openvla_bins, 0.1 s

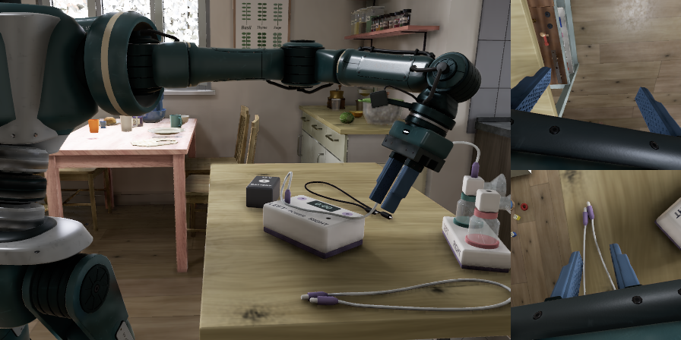R 201 46 699, -45 88 16, -14 -24 96, 36. L -315 -174 1204, -1 97 24, -98 -5 19, 110. Base. Camera 374, 1 -97 -24

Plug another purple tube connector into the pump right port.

117 145 123 127 133 144 91 128 128 128 128 128 128 255 128 128 128
